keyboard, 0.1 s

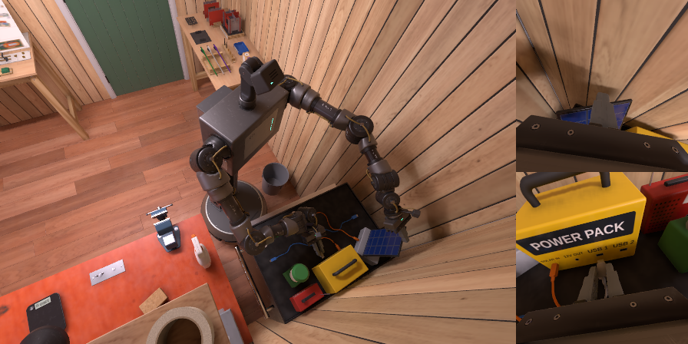R 421 1238 232, 42 58 -70, -86 0 -51, 16. L 720 1007 247, 53 54 -65, -77 0 -63, 0. Base. Camera 1280, 8 88 47, 100 -9 0

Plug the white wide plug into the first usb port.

R> d1 s1 x16
